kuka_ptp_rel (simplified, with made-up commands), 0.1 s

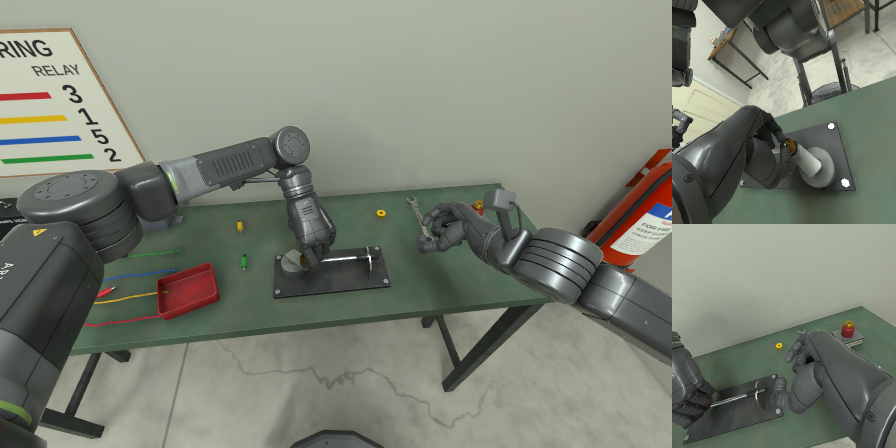R joints 37 59 -43 133 -147 56 -75, 451 -140 1007, 26 72 -64, 94 -34 0, 15, tips 17 26 106, 17 68 108, 6 44 74, -10 40 66, -22 39 60. L joints 84 20 -91 68 121 -94 -105, 448 71 924, -1 0 -100, 88 47 0, 1, tips 18 -35 106, 19 -58 107, 6 -43 70, -10 -40 62, -21 -39 56. Torso joints 313. Head 2 45. Camera 88 1 1405, 69 2 -72, 3 -100 0

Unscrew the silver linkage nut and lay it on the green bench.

R: PTP_REL {A1 -0.02, A2 0.04, A3 0.01, A4 -0.01, A5 0.02, A6 -0.06, A7 0.00}
L: PTP_REL {A1 -0.14, A2 3.74, A3 0.05, A4 4.87, A5 -0.90, A6 7.12, A7 9.90}
L: GRIP(0.0)
L: SET_thumb({thumb_x 0.0, thumb_y 0.7, thumb_z 1.3})
L: SET_index({index_x -0.9, index_y -0.2, index_z 1.3})
L: SET_middle({middle_x 0.0, middle_y -0.1, middle_z -1.8})
L: SET_little({little_x -0.9, little_y 0.0, little_z -0.5})
